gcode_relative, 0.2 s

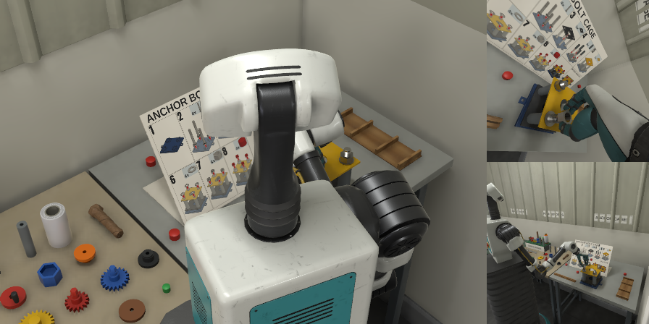R 513 -355 188, -1 -32 -95, 100 2 -2, 25, tips 14 28 124, 19 68 128, 2 67 127, -10 40 66, -21 39 59. Base. Camera -539 242 1237, 70 -28 -66, -39 -92 -2

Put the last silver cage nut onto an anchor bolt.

G91 G1 X-1.3 Y0.3 Z-1.3 A1.0 B-2.4 C0.0 S9.9
